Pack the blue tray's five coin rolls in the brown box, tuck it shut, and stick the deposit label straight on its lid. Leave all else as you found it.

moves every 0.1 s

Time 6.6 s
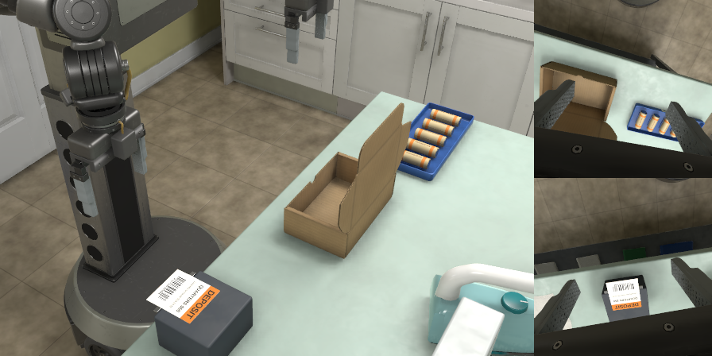C539 R443663440500600500549500587110e386568448 L522646531500600500549500587110e524573592

hold
B505500496
B518500486
B534499474
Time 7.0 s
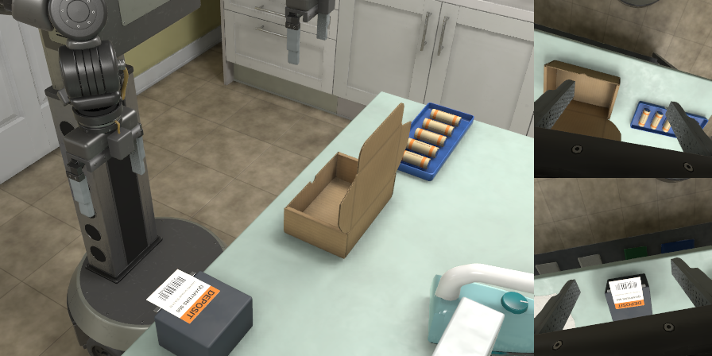C539 R442662439500600500551500586110e386568447 L523646528500600500551500586110e527573588

R503503496 B545499466
L505504494 B547499465
B542499469
B528499478
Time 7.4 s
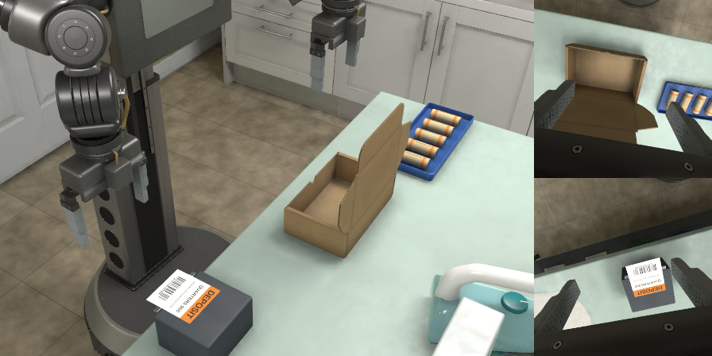C539 R444664423500600501560500580110e388569440 L535648503499600501560500580110e541573566

hold
R495495507 L494495508
hold
R499497504
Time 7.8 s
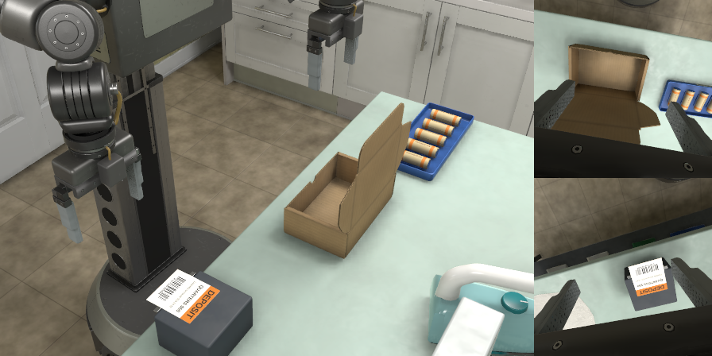C539 R442662425500600500560500580110e388568439 L532645504500600500560500580110e543573563

hold
hold
hold
hold
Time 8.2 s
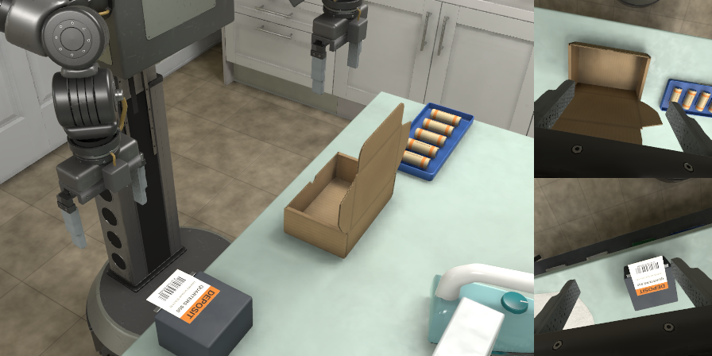C539 R444663423500600500560500580110e388568439 L534647502500600500560500580110e543573563

hold
hold
hold
R501501498
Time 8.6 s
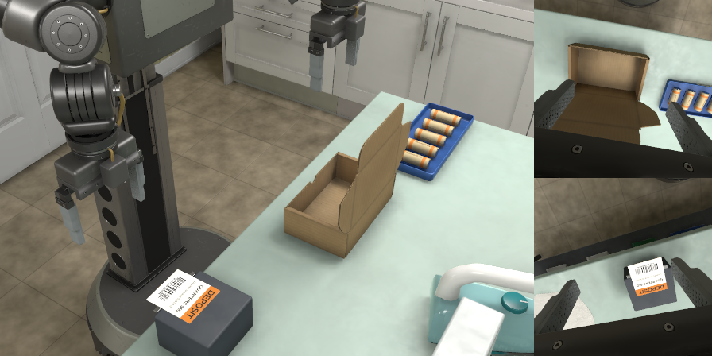C539 R443663424500600500560500580110e388568439 L534646503500600500560500580110e543573563

R499500498500501498500
R496498499500502496500
R494498499500502493500
R493498498501503491500e466521499
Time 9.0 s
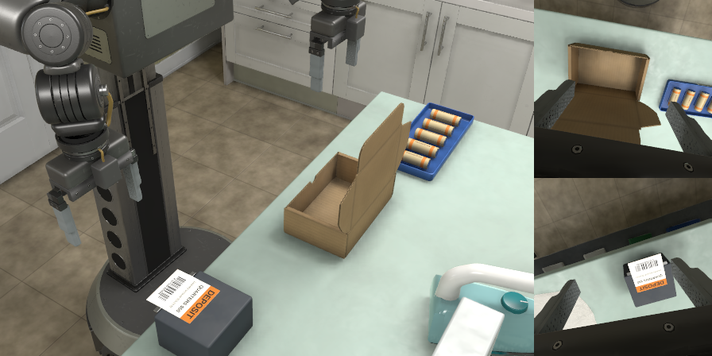C539 R441662423507600500562496579110e382571439 L533646503500600500560500580110e543573563

R494500497501503488500e460530499
R496502498501503486500e457537500
R500503501501503485500e459544500
R504504503502503484500
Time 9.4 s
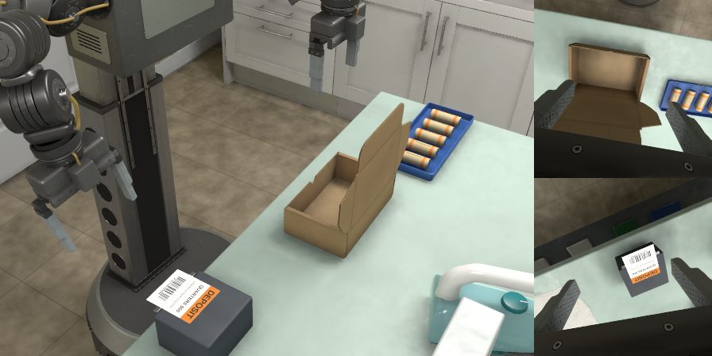C539 R441663423527596501563481575110e365585439 L533646503500600500560500580110e543573563

R510504506502501483500
R515505508502500483500
R521504509502499482500
R525503511501498483500
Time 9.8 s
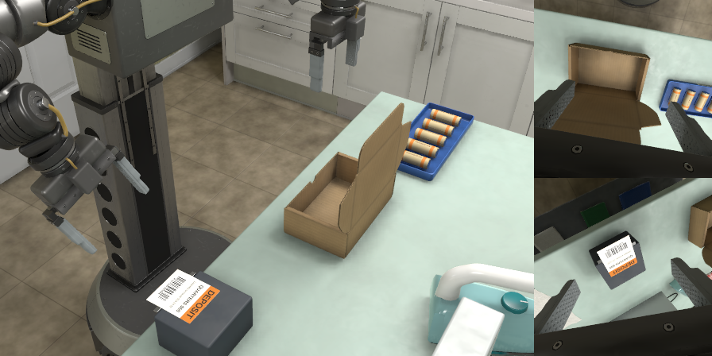C539 R447665426550587504556464575110e355610439 L533646503500600500560500580110e543573563

R527501512501497485500e501557501
R526499512501497486500e506550500
R525497512501497488500e511543499
R520497510500498491500e509531500
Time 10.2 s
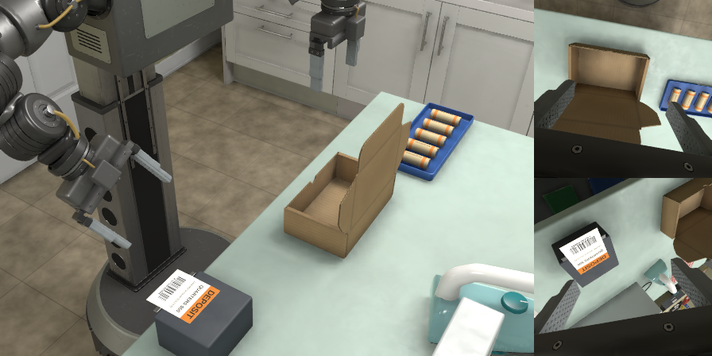C539 R457664431565576507545454576110e357630439 L533646503500600500560500580110e543573563

R516497507500498493500e508523500
R509498504e505513500
hold
hold
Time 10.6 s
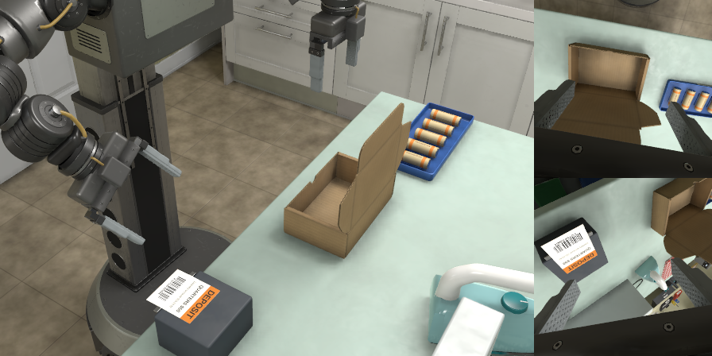C539 R461664432568573508542452577110e359636439 L533646503500600500560500580110e543573563

R501500500499499500460 L501500501500502500460
R503499500494494500460e499486497 L507502504500511499460e500493506
R505498499488488501460 L514505507499523497460e499484512
R508496498482481502500 L520507511499534496460e502482517
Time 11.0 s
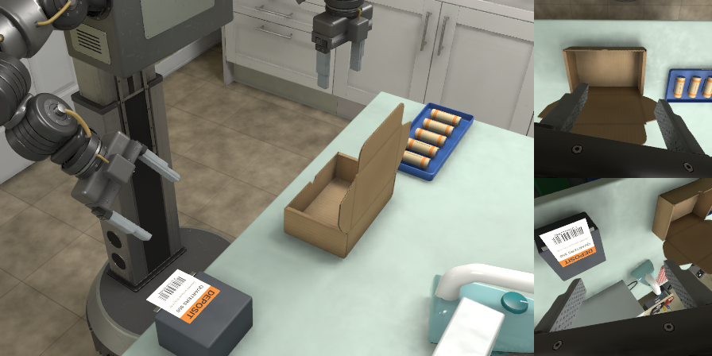C539 R462664432566574508533462586088e359632438 L537648505503600499576498565073e543570566

R510495498478477503460e518488489 L523507514499540496460e506487518
R512495497475475503460e521491488 L526508514500543495500e509492518
R511496496475474503464e522492489 L526509513500543495500e510494517
R511495496476474503500e522493489 L525509513501543494500e511497517
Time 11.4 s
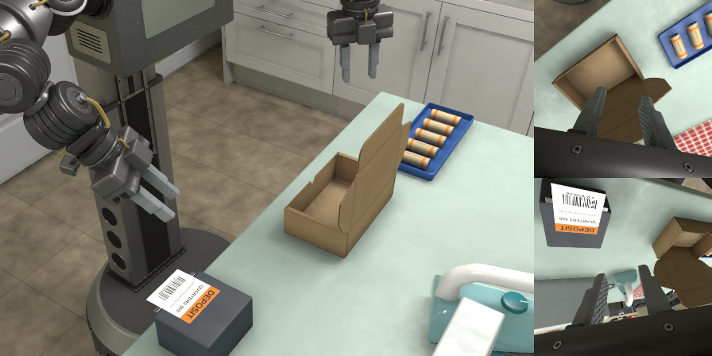C539 R467662430561579504500495600031e367628433 L547651510508600496599493511040e546566573

R511495497477474504500e522491490 L524508513501543494500e512499516
R511495497477473504500e522489491 L525508514502544493500e510499516
R511495497477473504500e521487492 L526508514502543493500e508496516
R511496497478473505500e521486492 L525509513503542493500
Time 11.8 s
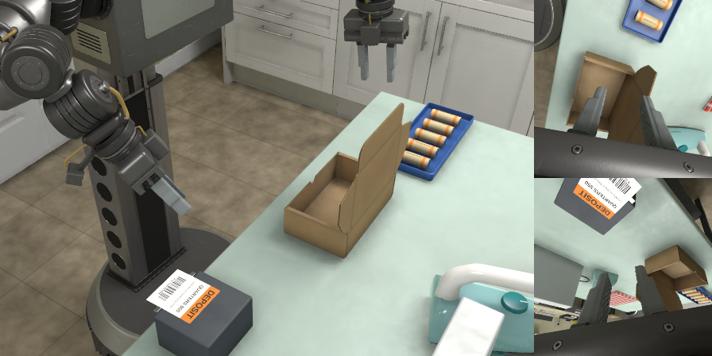C539 R471660429555583500462525589031e376624429 L558655516514599492586484452040e550565580

R511495497478472505500e520485493 L524508513504542492500
R511495497479472505500e518482494 L524508513505543491500
R510496497480472506500e518480495 L524508513505543491500e512505516
R511495497480471506500e518479496 L525508513505543491500e516510517
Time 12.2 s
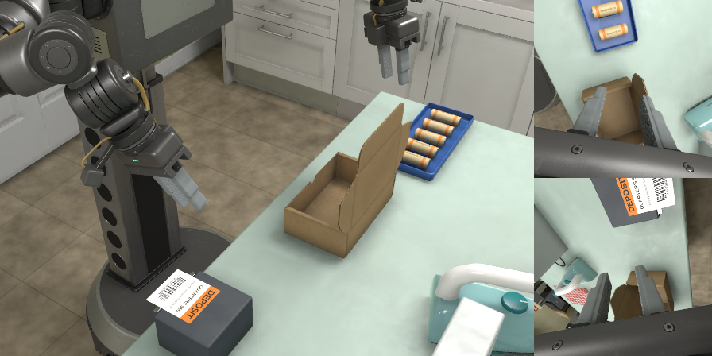C539 R475658427549587496429543557031e384617427 L567658521520597488541481411040e553564585

R511495497480471506500e518478497 L526509514506542491500e518513518
R512495497481471507500e517476498 L526508514507542490500e516511517
R510496497481471507500e518475499 L525509513507541489500e513509516
R510495497482471508500e518474500 L523512512507538490500e513512515
